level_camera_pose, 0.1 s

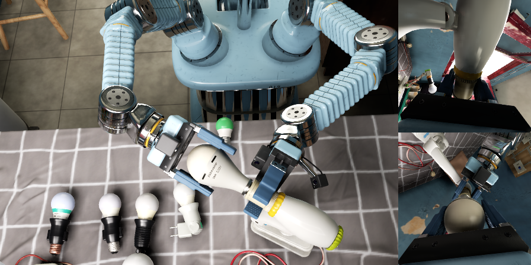R -25 743 277, 84 14 -52, 52 -46 72, 76. L 44 750 215, -45 -34 -83, 30 -93 22, 42. Camera 1731, -7 90 43, 100 8 0
R494686319584514448552454572076 L511687304455466417530407522042

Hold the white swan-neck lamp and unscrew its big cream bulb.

R494686319584515448552503585074 L511687304455466417529407522032
